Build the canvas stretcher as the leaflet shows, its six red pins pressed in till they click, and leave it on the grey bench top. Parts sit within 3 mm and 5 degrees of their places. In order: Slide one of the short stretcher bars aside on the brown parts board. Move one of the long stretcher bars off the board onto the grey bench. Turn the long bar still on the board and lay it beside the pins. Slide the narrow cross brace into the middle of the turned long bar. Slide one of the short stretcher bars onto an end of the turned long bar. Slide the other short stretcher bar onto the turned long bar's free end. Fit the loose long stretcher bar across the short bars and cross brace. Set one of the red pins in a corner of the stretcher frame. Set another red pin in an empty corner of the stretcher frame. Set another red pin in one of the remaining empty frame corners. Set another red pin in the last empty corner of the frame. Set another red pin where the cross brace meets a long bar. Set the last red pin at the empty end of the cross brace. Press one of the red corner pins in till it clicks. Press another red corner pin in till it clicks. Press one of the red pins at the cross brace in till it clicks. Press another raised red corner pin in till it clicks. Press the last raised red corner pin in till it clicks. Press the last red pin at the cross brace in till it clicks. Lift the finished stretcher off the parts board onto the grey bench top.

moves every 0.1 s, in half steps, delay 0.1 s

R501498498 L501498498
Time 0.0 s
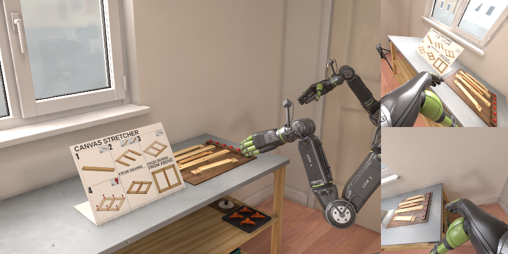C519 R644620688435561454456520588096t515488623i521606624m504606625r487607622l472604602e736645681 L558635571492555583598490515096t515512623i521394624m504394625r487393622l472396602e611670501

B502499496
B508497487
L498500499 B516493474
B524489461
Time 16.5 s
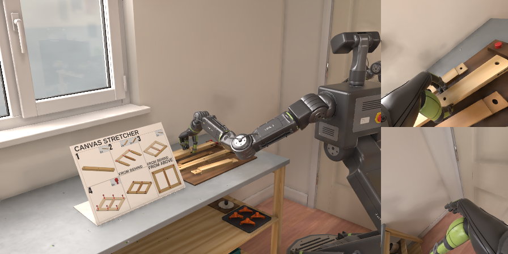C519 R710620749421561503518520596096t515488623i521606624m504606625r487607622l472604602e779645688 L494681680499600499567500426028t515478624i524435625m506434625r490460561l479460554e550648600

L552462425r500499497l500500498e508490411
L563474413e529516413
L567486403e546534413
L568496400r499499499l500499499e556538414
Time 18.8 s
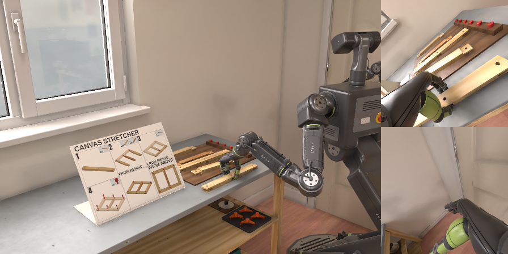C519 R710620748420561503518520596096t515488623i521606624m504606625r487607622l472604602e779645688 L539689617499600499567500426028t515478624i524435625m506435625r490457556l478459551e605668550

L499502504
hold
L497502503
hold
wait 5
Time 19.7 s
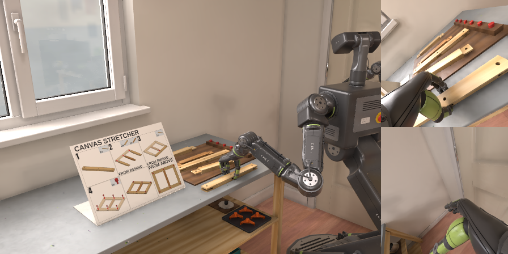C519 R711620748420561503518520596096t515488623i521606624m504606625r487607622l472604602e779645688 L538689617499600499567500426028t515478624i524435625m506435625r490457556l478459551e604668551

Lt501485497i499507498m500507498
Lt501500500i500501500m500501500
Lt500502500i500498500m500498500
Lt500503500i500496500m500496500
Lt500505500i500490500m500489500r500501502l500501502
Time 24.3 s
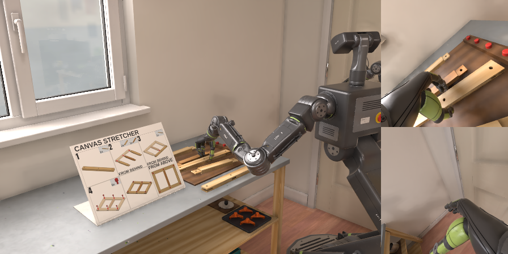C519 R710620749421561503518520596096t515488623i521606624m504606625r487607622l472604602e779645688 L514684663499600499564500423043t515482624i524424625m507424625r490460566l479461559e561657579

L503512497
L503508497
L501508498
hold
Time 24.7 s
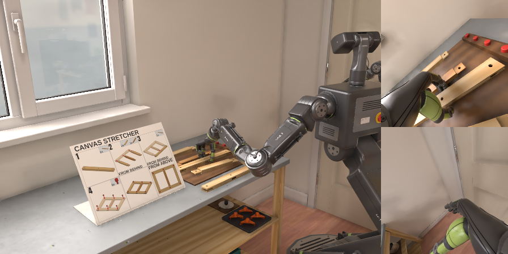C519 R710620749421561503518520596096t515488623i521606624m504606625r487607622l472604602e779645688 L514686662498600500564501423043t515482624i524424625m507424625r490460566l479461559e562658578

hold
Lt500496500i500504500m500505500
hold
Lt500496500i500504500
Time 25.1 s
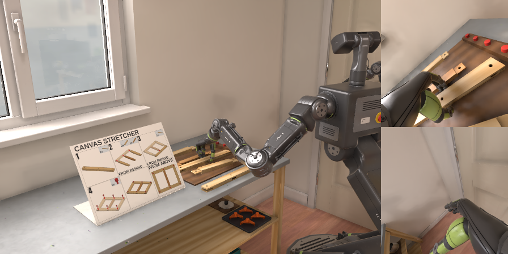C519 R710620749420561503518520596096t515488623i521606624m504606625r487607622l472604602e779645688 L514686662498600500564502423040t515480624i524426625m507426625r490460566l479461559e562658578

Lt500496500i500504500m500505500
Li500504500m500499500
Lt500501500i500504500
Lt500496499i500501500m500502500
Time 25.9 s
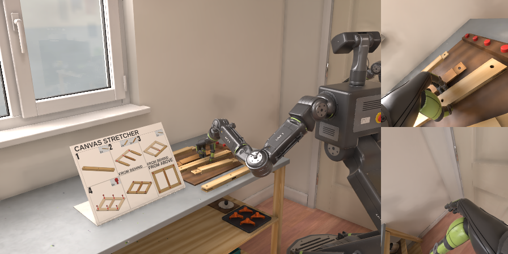C519 R711620748420561503518520596096t515488623i521606624m504606625r487607622l472604602e779645688 L515686662498600500564502423030t515477624i524431625m506431625r490460564l479461557e562658577

L500492500r500500497
L500480500l500500498
L499472502501502498500r500500497l500500498
L503468503500506500500
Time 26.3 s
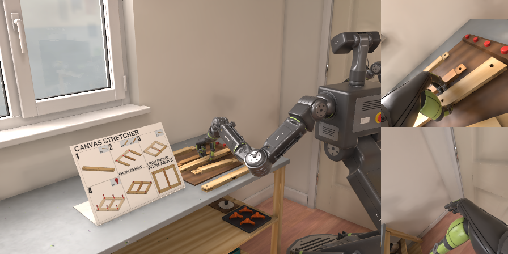C519 R710620749421561503518520596096t515488623i521606624m504606625r487607622l472604602e779645688 L515684662499600499564500423030t515477624i524431625m506431625r490460561l479460555e561658578

L509460510500518500500r500499497l500499498
L516452519500532500500
L523460530500548500500
L527472536500560500500r500499498l500499498
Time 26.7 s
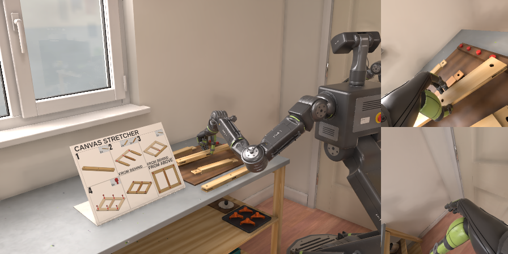C519 R710620749421561503518520596096t515488623i521606624m504606625r487607622l472604602e779645688 L517675665499600500549501413030t515477624i524431625m506431625r490459558l478459552e558653578

L530486539500564500500
L530494539500564500500
L531498537501566498500r499498499
L531498537501566498500
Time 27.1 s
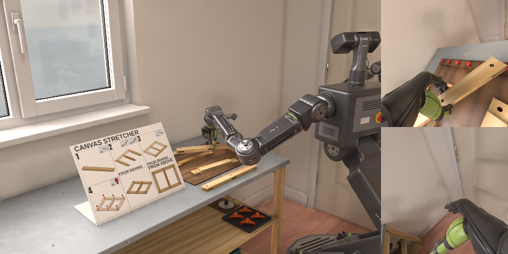C519 R710620749421561503518520596096t515488623i521606624m504606625r487607622l472604602e779645688 L524673675499600500498500400030t515477624i524431625m506431625r490458556l478458551e552648587

L532498540500566500500
L532502540500566500500
L531514537502564501500
L528528534502558501500
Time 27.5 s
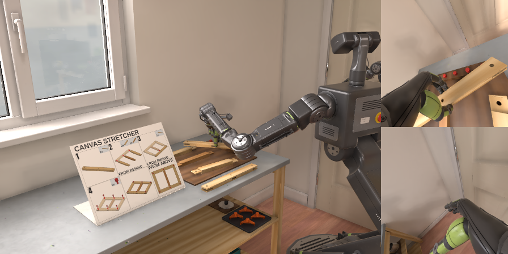C519 R710620749421561503518520596096t515488623i521606624m504606625r487607622l472604602e779645688 L530674682500600500456500410030t515477624i524431625m506431625r490457556l478458551e550648598

L522542526500546500500
L516550519500532500500
L508546507502518501500
L502532501
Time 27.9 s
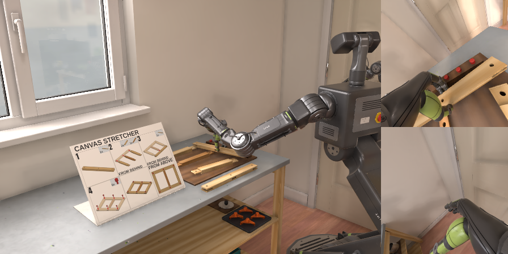C519 R710620749421561503518520596096t515488623i521606624m504606625r487607622l472604602e779645688 L534684688500600500431500428030t515477624i524431625m506431625r490457556l478458551e551650610

L501518498
L501508498
L501508498
hold
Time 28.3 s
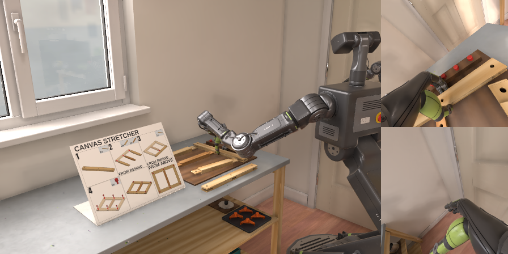C519 R711620749420561503518520596096t515488623i521606624m504606625r487607622l472604602e779645688 L534687688499600501430501429030t515477624i524431625m506431625r490457556l478458551e552651610

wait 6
Lt501485496i499507498m500507498
Lt500501500i500501500m500501500
Lt500502500i500498500m500498500
Lt500504500i500495500m500496500
Lt500505500i500493500m500493500r500501502l500501501
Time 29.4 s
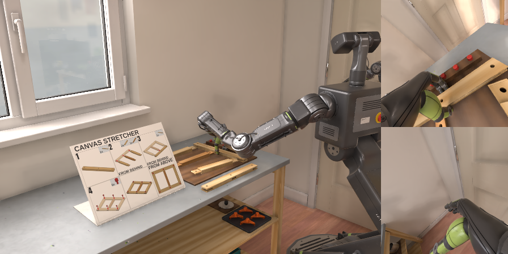C519 R710620749421561503518520596096t515488623i521606624m504606625r487607622l472604602e779645688 L534688688500600501430500429035t515480624i524429625m506430625r490457556l478458551e552651610

Li500494500r501504504l501502505
Lt500504500i500497500r500501505l500501504
Lm500496500r500501503l501502504
L500492500r500499505l500501504
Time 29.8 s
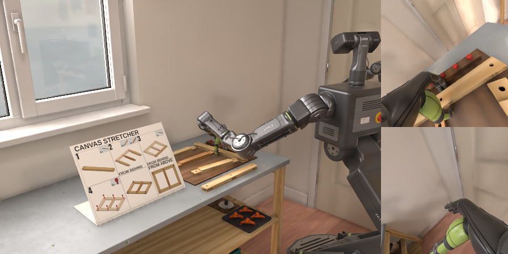C519 R710620749421561503518520596096t515488623i521606624m504606625r487607622l472604602e779645688 L534688687499600501430500428044t515484624i524424625m506426625r490459560l478460555e552651610

L500482500m501496501l501501504
L495466496500492500500t500499500
L485448490500480500500m500500501r500500502
L468446482500464500500l500500501
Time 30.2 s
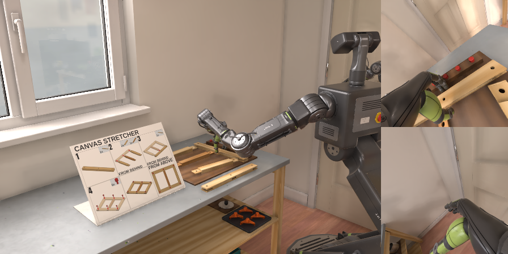C519 R710620749421561503518520596096t515488623i521606624m504606625r487607622l472604602e779645688 L534683687499600501433500426046t515484624i524424625m507422626r490459564l479461559e552650610

L454460474500446500500
L447478469500434500500m500501499r500501501
L444490466500430500500
L443496465500430500500
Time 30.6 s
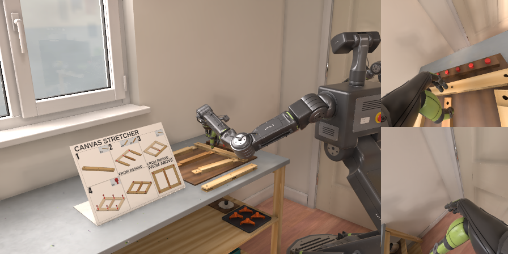C519 R710620749421561503518520596096t515488623i521606624m504606625r487607622l472604602e779645688 L522675680499600500475500403044t515483624i524424625m506423625r490460566l479461559e550647597

L442498467500430500500
L444500468500430500500e506500462
L444500468500430500500
L446504469500430500500
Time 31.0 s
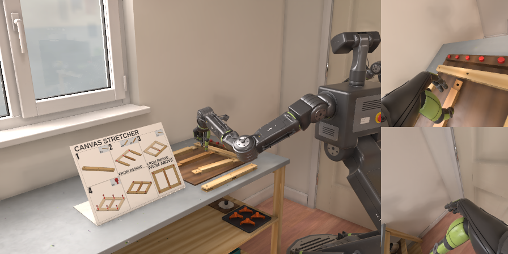C519 R710620749421561503518520596096t515488623i521606624m504606625r487607622l472604602e779645688 L511675674499600500520500402044t515483624i524424625m506424625r490460566l479461559e551647589

L445508471500432500500
L454512474500444500500
L468512482500460500500
L485510490498476499500
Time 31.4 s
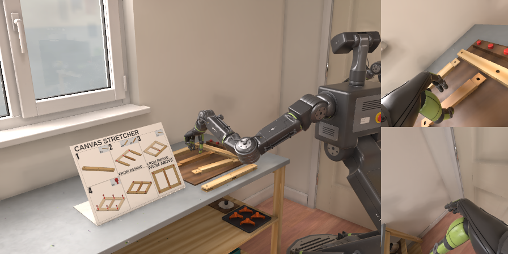C519 R710620749421561503518520596096t515488623i521606624m504606625r487607622l472604602e779645688 L501677668499600500561501421044t515483624i524424625m506424625r490460566l479461559e552647585

hold
L500498500499498502500
L500498500
hold
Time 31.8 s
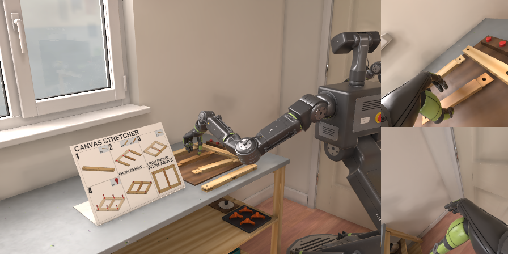C519 R710620749421561503518520596096t515488623i521606624m504606625r487607622l472604602e779645688 L499678667499600499567500426044t515483624i524424625m506424625r490460566l479461559e552648585

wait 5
L502508501t500497500i499501500m500501500
L502518501500502500500t501488498i499505499m500505499r500500498l500500499
L502530501t500496500i500502500m500501500r499500500l501500500
L502536501t501487498i500507500m500506499r500500498l500500498
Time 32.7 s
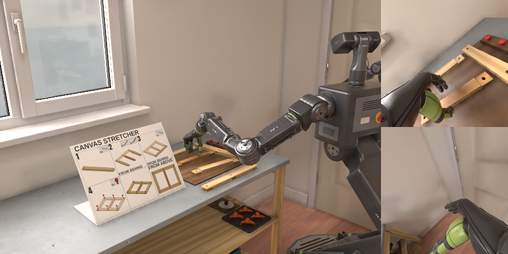C519 R710620749421561503518520596096t515488623i521606624m504606625r487607622l472604602e779645688 L499680667499600499566500425040t515480624i523425625m506425625r490460566l478461559e553649585

L500530500t500499500i500500501m500501500r500500501l500500501
L500518500t499504501m500500501
L500508500
hold
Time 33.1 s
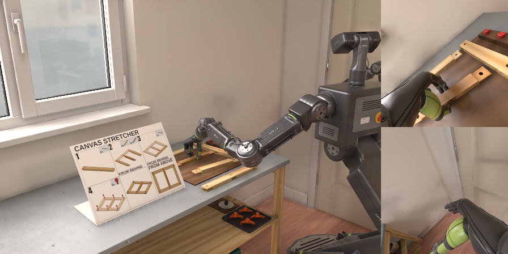C519 R710620749421561503518520596096t515488623i521606624m504606625r487607622l472604602e779645688 L499687667499600499566500425031t516474623i523428625m506428625r490460565l478461559e554651585

hold
Lt500501500
Lt500494500i500505500m500505500
hold
Li500505500m500505500
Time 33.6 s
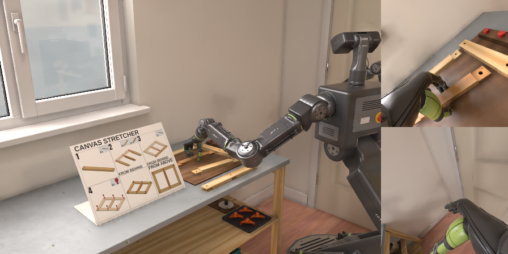C519 R710620749421561503518520596096t515488623i521606624m504606625r487607622l472604602e779645688 L499687667499600499566500425033t515477625i523429626m506429626r490460566l478461560e554651585

Lt500495500i500506500m500505500
Lt500496500i500506500m500505500
Lt500500499i500501500m500506500
Lt501489497i499505498m500504498r500500499l501500499
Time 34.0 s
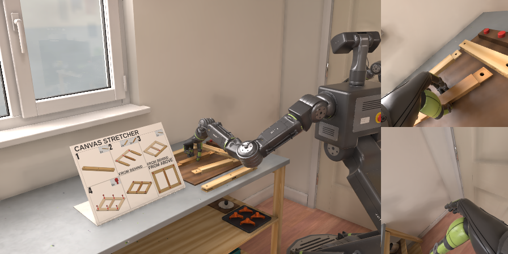C519 R710620749421561503518520596096t515488623i521606624m504606625r487607622l472604602e779645688 L499687667499600499566500425025t515474625i524434626m506434626r490460566l478461560e554651585

Lt502478493i499509497m499508496r500500497l501500497
Lt503469489i498513495m499511494
L502496501t503471490m499512495r500500497
L503492499i498514496m500513495r500500497l501500497
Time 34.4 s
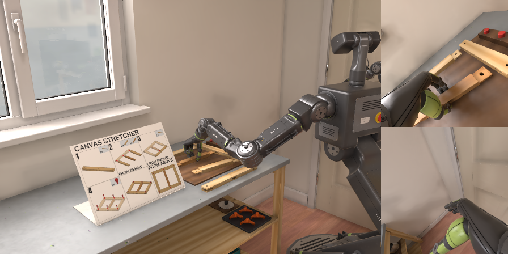C519 R710620749421561503518520596096t515488623i521606624m504606625r487607622l472604602e779645688 L499687667499600499566500425022t515472624i523434625m506434625r490460563l479461557e554651585

L508490490500498500500
L513490482500494500500r500500497
L516496476500492500500r500500497l500500498
L517500472500492500500
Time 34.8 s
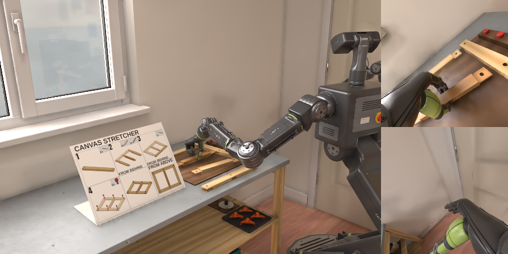C519 R710620749421561503518520596096t515488623i521606624m504606625r487607622l472604602e779645688 L501685665499600499568500427022t515472624i523434626m507434625r490460560l479461555e555651583

L514506480500494500500
L509508488m499513494r500499498l500499498
L504506495
L503504499
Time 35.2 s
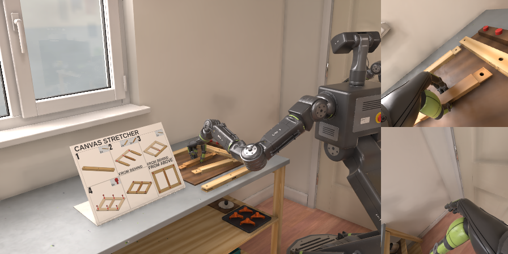C519 R710620749421561503518520596096t515488623i521606624m504606625r487607622l472604602e779645688 L504687661499600500571501429022t515472624i523434626m507434625r491460558l479460552e557652578

Lr499499499l500499499
hold
hold
Lr500498499l500499500
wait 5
L503502503
L506502507500498500500
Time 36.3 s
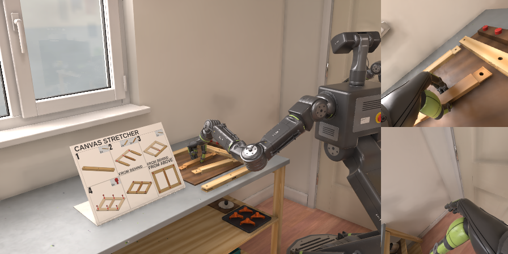C519 R710620749421561503518520596096t515488623i521606624m504606625r487607622l472604602e779645688 L504687661499600500571501429022t515472624i523435625m506434625r490457556l478458551e557652578

L511500511
L515500516
L516500519
L518500520500498500500
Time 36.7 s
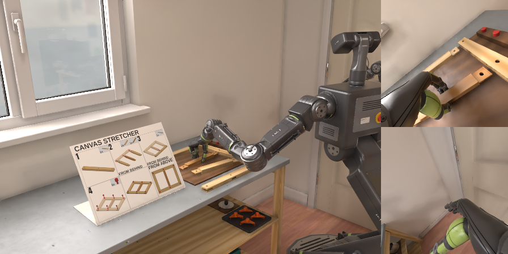C519 R710620749421561503518520596096t515488623i521606624m504606625r487607622l472604602e779645688 L506687663499600500571501430022t515472624i523435625m506434625r490457556l478458551e557653579

L519500518
L519500518
L519500518
L517500517
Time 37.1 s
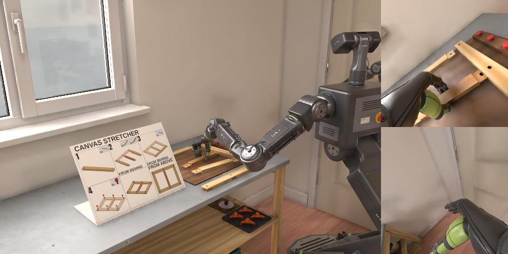C519 R710620749421561503518520596096t515488623i521606624m504606625r487607622l472604602e779645688 L510687667499600500572501431022t515472624i523435625m506434625r490457556l478458551e557654582

L510500512
L508500507
hold
hold
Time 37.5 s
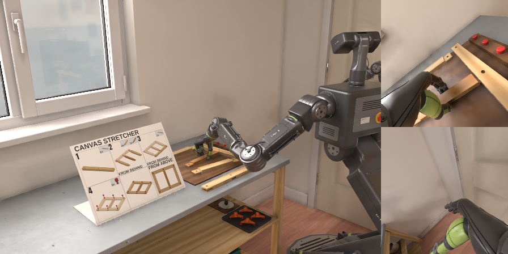C519 R710620749421561503518520596096t515488623i521606624m504606625r487607622l472604602e779645688 L512687670499600500572501430022t515472624i523435625m506434625r490457556l478458551e557655584

hold
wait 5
L502500505500502500500
L505500508
L511500515500504500500
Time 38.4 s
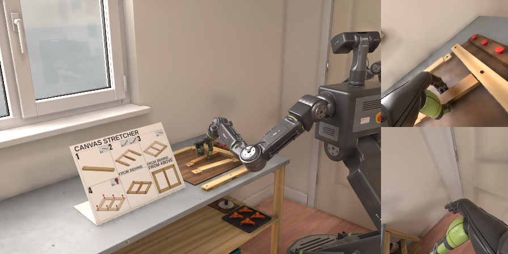C519 R710620749421561503518520596096t515488623i521606624m504606625r487607622l472604602e779645688 L513687670499600500572501430022t515472624i523435625m506434625r490457556l478458551e557655584

L517500522500506500500
L519500524500506500500
L517500523500504500500
L513498518500504500500
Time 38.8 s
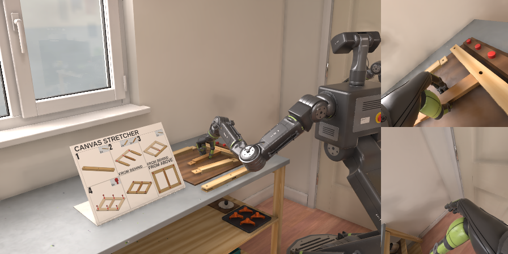C519 R710620749421561503518520596096t515488623i521606624m504606625r487607622l472604602e779645688 L516687674499600500569501428022t515472624i523435625m506434625r490457556l478458551e557656586

L508498512
L504500506500502500500
hold
hold
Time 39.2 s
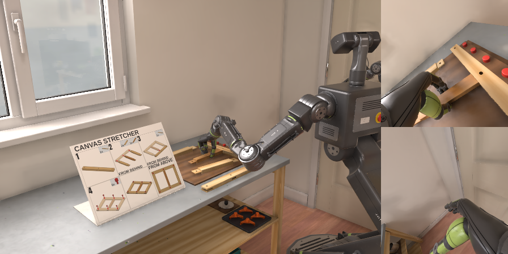C519 R710620749421561503518520596096t515488623i521606624m504606625r487607622l472604602e779645688 L517687677499600500568501426022t514472624i523435625m506434625r490457556l478458551e557657588

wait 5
Lt502486496i500507498m500506498
Lt501500500i500501500m500501500
Lt500502500i500498500m500498500
Lt500504500i499496500m500496500
Lt500510500i500490500m500489500r500501502l500501501
Lt501512500i500489500m500489500r500503503l500500503
L501498498t501508500i501492500m500493500r500502506l500501503
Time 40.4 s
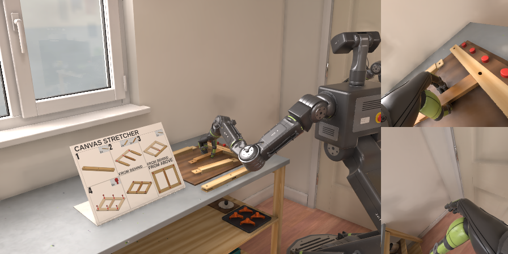C519 R710620749421561503518520596096t515488623i521606624m504606625r487607622l472604602e779645688 L518687677499600500567501426032t514477624i523430626m506429625r490457556l478458551e557657589

Lt501503500i501497500r500501504l501502506
Lr500500503
Lt500499500i500501500r500500502
L500492500r500500502l500500502
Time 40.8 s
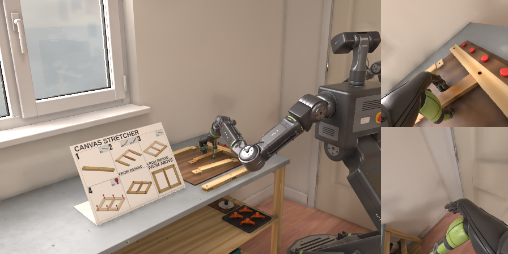C519 R710620749421561503518520596096t515488623i521606624m504606625r487607622l472604602e779645688 L518687677499600500567501426047t515485624i524422626m506422625r490459561l478461557e557657588

L498484499r500500502l500500502
L490470503r500500502
L474454507r500500502
L449450515r500500502
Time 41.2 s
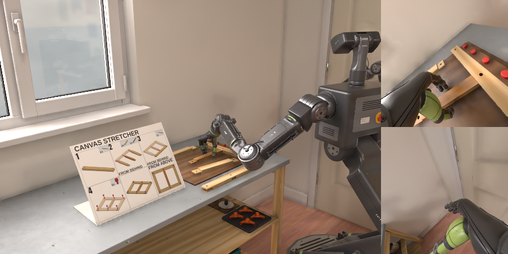C519 R710620749421561503518520596096t515488623i521606624m504606625r487607622l472604602e779645688 L517684677499600500568501426046t515484624i524423626m506422625r490460564l478461559e556656589

L422458524
L401472529
L392488532
L394500531
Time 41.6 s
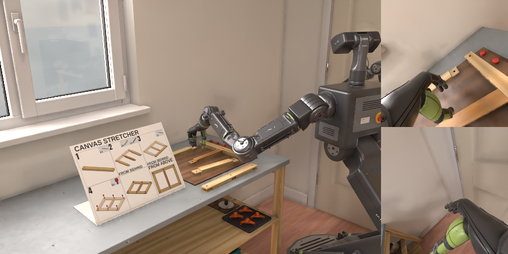C519 R710620749421561503518520596096t515488623i521606624m504606625r487607622l472604602e779645688 L498675682499600500568500426046t515484624i524423626m506422625r490460566l478461560e550648604

L403508530
L423510522
L449510515
L474508507
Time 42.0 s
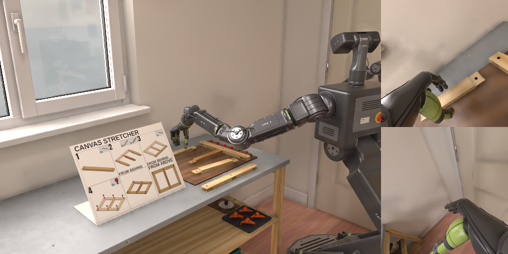C519 R710620749421561503518520596096t515488623i521606624m504606625r487607622l472604602e779645688 L481677687500600500568499426046t515484624i524423626m506422625r490460566l478461560e549643616

L490504503499500502500
hold
hold
hold
